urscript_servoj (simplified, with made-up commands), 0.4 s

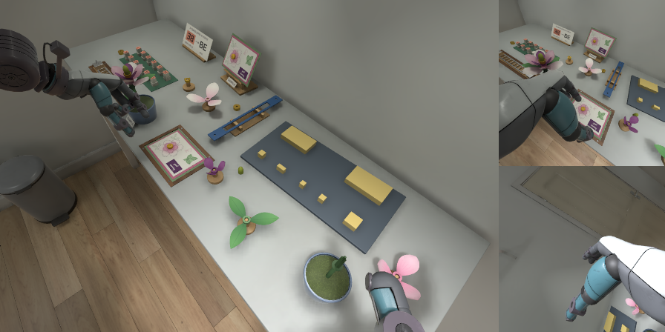R joints 66 24 -47 131 -18 -75 143, 705 39 1284, 70 71 7, 71 -71 2, 119, tips 21 -14 152, 30 130 154, 6 130 155. L joints -45 68 65 112 71 -53 80, 525 673 1015, 37 -47 -80, -50 -83 26, 48, tips 21 -11 154, 21 -105 155, 9 -54 93. Torso joints 487. Camera 557 100 1473, 28 54 -79, 89 -45 1
right: servoj([1.1453, 0.4193, -0.8278, 2.2800, -0.3152, -1.3018, 2.4936])
right: rq_move(0)
right: set_thumb([0.021, -0.014, 0.152])
right: set_index([0.030, 0.130, 0.154])
right: set_middle([0.006, 0.130, 0.155])
left: servoj([-0.7926, 1.1909, 1.1310, 1.9527, 1.2323, -0.9250, 1.3986])
left: rq_move(153)
left: set_thumb([0.021, -0.011, 0.154])
left: set_index([0.021, -0.105, 0.155])
left: set_middle([0.009, -0.054, 0.093])
set_torso([0.487])

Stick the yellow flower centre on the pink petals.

right: servoj([1.1604, 0.4145, -0.8235, 2.2835, -0.3088, -1.3109, 2.4862])
left: servoj([-0.8045, 1.1443, 1.2672, 2.0069, 1.2944, -1.0341, 1.3578])
left: rq_move(140)
left: set_thumb([0.021, -0.008, 0.153])
left: set_index([0.021, -0.108, 0.155])
set_torso([0.483])
